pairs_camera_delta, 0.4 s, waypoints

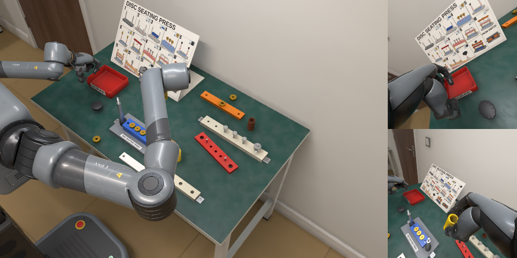R -98 -130 1224, -34 50 80, 29 -75 59, 20, tips 16 27 124, 25 63 125, 6 63 124, -14 43 56. L -424 -216 1536, 0 62 79, -48 69 -54, 19, tips 17 -22 108, 26 -70 109, 6 -44 75, -13 -40 67. Base. Camera 1222, 0 -62 -79

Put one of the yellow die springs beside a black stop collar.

R: position x=-122 y=-70 z=+34 rotation rx=+0.2 ry=-0.1 rz=+0.1 grip=-15 thumb thumb_x=+2 thumb_y=+15 thumb_z=-4 index index_x=-1 index_y=-9 index_z=-3 middle middle_x=+0 middle_y=-5 middle_z=-2 ring ring_x=+0 ring_y=+0 ring_z=+0 | L: position x=+0 y=+0 z=+0 thumb thumb_x=+0 thumb_y=+0 thumb_z=+0 index index_x=+0 index_y=+0 index_z=+0 middle middle_x=+0 middle_y=+0 middle_z=+0 ring ring_x=+0 ring_y=+0 ring_z=-1 | base forward=+0 left=+0 turn_left=+0.0
